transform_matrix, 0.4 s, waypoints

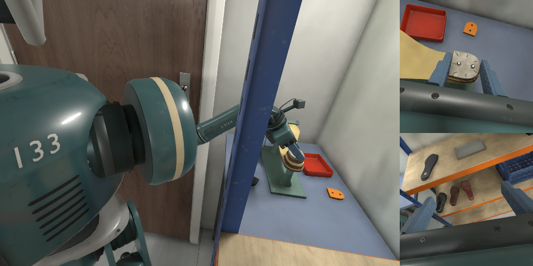R 300 -263 393, 61 66 -43, 72 -69 -5, 110. L 64 660 150, 42 57 -70, 80 -60 -1, 46. Base. Camera 347 116 496, -73 46 -50, 49 87 7
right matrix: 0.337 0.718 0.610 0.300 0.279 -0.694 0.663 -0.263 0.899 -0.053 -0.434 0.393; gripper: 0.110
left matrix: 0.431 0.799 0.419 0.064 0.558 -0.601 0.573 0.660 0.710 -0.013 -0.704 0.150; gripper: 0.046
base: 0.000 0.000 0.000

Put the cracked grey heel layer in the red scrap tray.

right matrix: 0.337 0.718 0.610 0.301 0.279 -0.694 0.663 -0.262 0.899 -0.053 -0.434 0.393
left matrix: 0.431 0.799 0.419 0.065 0.558 -0.601 0.573 0.660 0.710 -0.013 -0.704 0.163; gripper: 0.036
